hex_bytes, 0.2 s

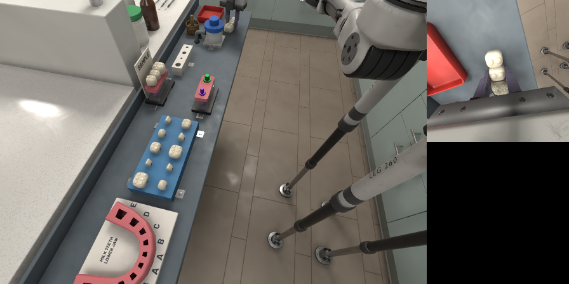R 82 518 992, -1 100 0, 91 1 -42, 30. Base. Camera 1403, -1 84 54, 100 1 0

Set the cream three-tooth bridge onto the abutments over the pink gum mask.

7E280B6397FF8028C6D08800800800
